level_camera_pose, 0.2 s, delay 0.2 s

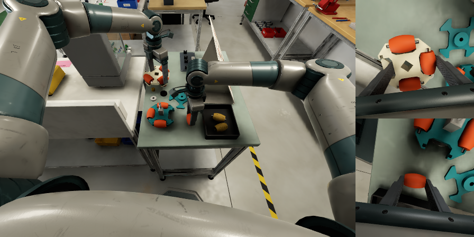R 63 552 372, 0 100 0, -17 0 99, 55. L -104 502 614, 0 100 0, 67 0 -74, 106. Base. Head 8 56. Camera 590, 0 83 55, 100 0 0
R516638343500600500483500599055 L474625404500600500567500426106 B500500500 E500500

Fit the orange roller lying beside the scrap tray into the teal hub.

R514632344500600500486500599045 L474625404500600500567500426066
